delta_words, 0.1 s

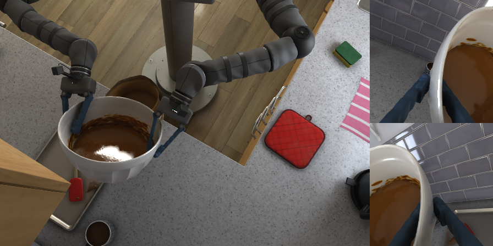R -339 943 235, -8 8 -99, -97 22 9, 5. L -91 946 168, -47 33 -82, -88 -21 42, 6. Camera 2120, 0 97 26, 100 0 0

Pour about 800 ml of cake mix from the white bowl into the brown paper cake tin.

R left 4 up 14 away 22 tipnear 12 tipleft 2 close 5 L left 9 up 16 away 21 tipnear 12 tipleft 5 close 6
